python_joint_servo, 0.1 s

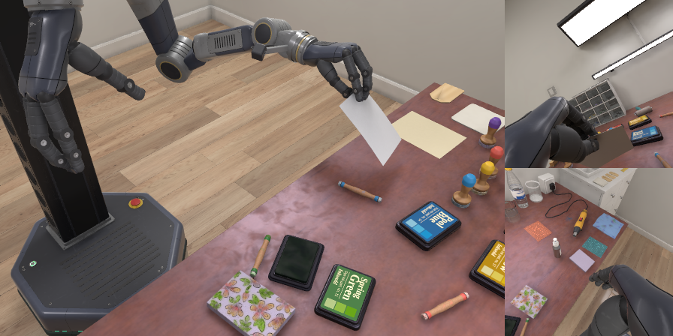R joints 24 111 -79 79 82 -106 139, 557 -110 1051, 26 35 -90, 21 -93 -31, 96, tips 15 -12 123, 21 106 124, 4 106 125, -13 107 122, -28 104 102. L joints 68 22 -48 98 41 -28 -12, 600 371 901, 76 -5 -64, -64 -19 -75, 0, tips 15 -38 125, 21 -51 126, 4 -50 125, -13 -47 122, -27 -49 109. Torso joints 480. Camera 1000 -292 1370, -55 52 -66, 70 72 -1
right.servo_j([0.414, 1.932, -1.383, 1.374, 1.438, -1.858, 2.421])
right.gripper.move(0.096)
right.move_thumb(0.015, -0.012, 0.123)
right.move_index(0.021, 0.106, 0.124)
right.move_middle(0.004, 0.106, 0.125)
right.move_ring(-0.013, 0.107, 0.122)
right.move_little(-0.028, 0.104, 0.102)
left.servo_j([1.180, 0.380, -0.830, 1.713, 0.722, -0.490, -0.213])
left.gripper.move(0.000)
left.move_thumb(0.015, -0.038, 0.125)
left.move_index(0.021, -0.051, 0.126)
left.move_middle(0.004, -0.050, 0.125)
left.move_ring(-0.013, -0.047, 0.122)
left.move_little(-0.027, -0.049, 0.109)
torso.move(0.480)

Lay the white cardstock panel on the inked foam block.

left.servo_j([1.089, 0.341, -0.811, 1.739, 0.605, -0.477, -0.142])
left.move_thumb(0.016, -0.049, 0.122)
left.move_index(0.021, -0.044, 0.123)
left.move_middle(0.004, -0.048, 0.125)
left.move_ring(-0.013, -0.046, 0.122)
